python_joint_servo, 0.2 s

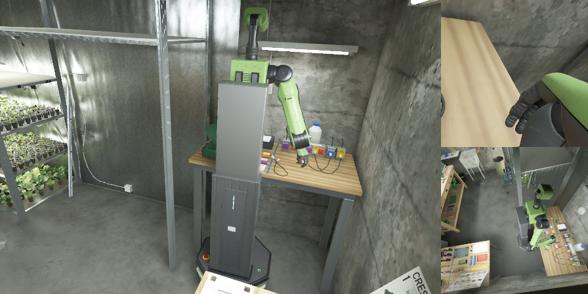R joints -27 23 116 -114 150, 181 -346 945, 11 -3 -99, -79 -61 -7, 26, tips 15 26 125, 24 67 126, 6 67 125, -10 40 66. Torso joints 936. Base. Camera -1390 -230 1688, 89 23 -40, 27 -96 4
arm.servo_j([-0.472, 0.400, 2.021, -1.988, 2.618])
arm.gripper.move(0.026)
arm.move_thumb(0.015, 0.026, 0.125)
arm.move_index(0.024, 0.067, 0.126)
arm.move_middle(0.006, 0.067, 0.125)
arm.move_ring(-0.010, 0.040, 0.066)
torso.move(0.936)
base.move(0.000, 0.000, 0.000)

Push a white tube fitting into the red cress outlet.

arm.move_thumb(0.015, 0.025, 0.124)
arm.move_middle(0.006, 0.068, 0.126)
base.move(-0.005, 0.000, 0.062)
